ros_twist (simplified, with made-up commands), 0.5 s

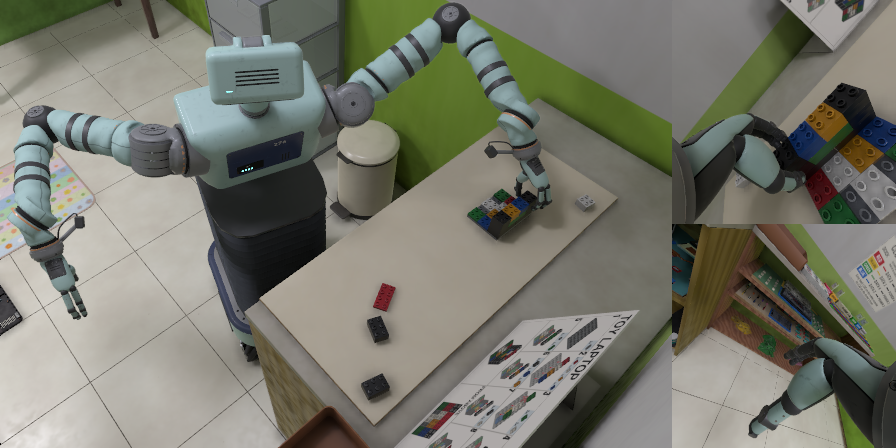R 264 -498 824, 0 0 -100, 100 0 0, 81, tips 13 -10 103, 18 89 104, 3 90 105. L 474 543 883, 3 -1 -100, -97 -26 -2, 38, tips 12 -14 104, 19 -64 105, 5 -65 105. Base. Camera 1049 -216 1892, -55 24 -80, 40 91 0

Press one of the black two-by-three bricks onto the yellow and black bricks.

right_twist: {linear: {x: 0.000, y: 0.000, z: 0.000}, angular: {x: 0.00, y: 0.00, z: 0.00}}
right_gripper: {position: 0.081}
right_thumb: {thumb_x: 0.000, thumb_y: 0.000, thumb_z: 0.000}
right_index: {index_x: 0.000, index_y: 0.000, index_z: 0.000}
right_middle: {middle_x: 0.000, middle_y: 0.000, middle_z: 0.000}
left_twist: {linear: {x: 0.025, y: -0.049, z: 0.077}, angular: {x: 0.00, y: 0.00, z: -0.03}}
left_gripper: {position: 0.047}
left_thumb: {thumb_x: 0.000, thumb_y: 0.007, thumb_z: 0.001}
left_index: {index_x: 0.002, index_y: -0.010, index_z: 0.000}
left_middle: {middle_x: 0.001, middle_y: -0.009, middle_z: -0.001}
cmd_vel: {linear: {x: 0.000, y: 0.000}, angular: {z: 0.000}}
